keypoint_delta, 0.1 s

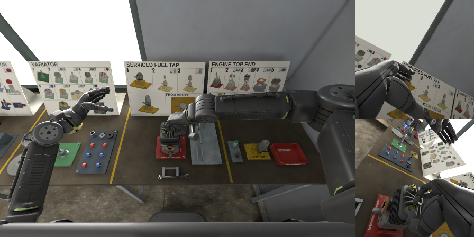R -9 493 302, 0 100 0, -91 0 42, 6, tips 14 26 90, 17 52 92, 5 37 59, -8 34 54, -17 34 48. L -255 378 376, 90 22 38, 35 17 -92, 81, tips 13 10 103, 18 -89 104, 3 -89 105, -11 -90 102, -24 -88 86. Base. Head 0 53. Camera 676, 0 80 60, 100 0 0

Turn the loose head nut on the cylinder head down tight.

R500500499495500503504500499t491503500i507496500m500500500r500500499l500500500 L500500499499500501499500501 B500500500
